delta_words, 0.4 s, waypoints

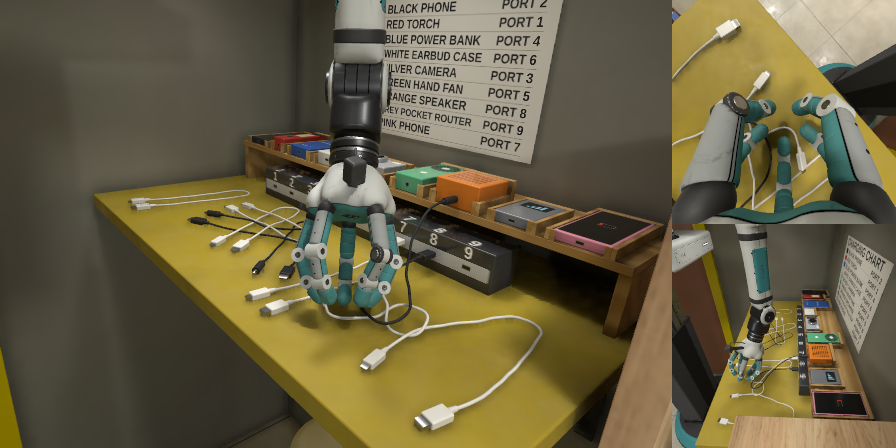R 24 254 477, -2 87 -49, -56 39 73, 42, tips 0 -29 146, 28 -9 146, 17 24 146, -17 24 146, -28 -9 147. Base. Camera 300, 2 34 94, 100 -5 0

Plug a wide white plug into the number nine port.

R left 1 down 16 near 2 tipaway 0 close 1t500500500i500500500m500500500r500499500l500500500 B500500500
